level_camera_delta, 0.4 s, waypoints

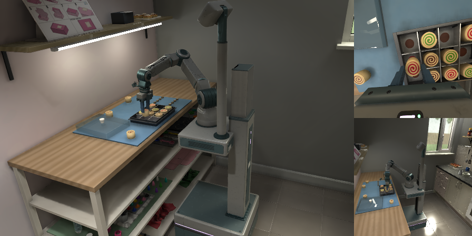R -238 683 1705, -7 100 4, 52 1 86, 42. Base. Camera 781, -2 40 91, 100 6 0

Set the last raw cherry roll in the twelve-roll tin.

R499506499500500500499 B500500500
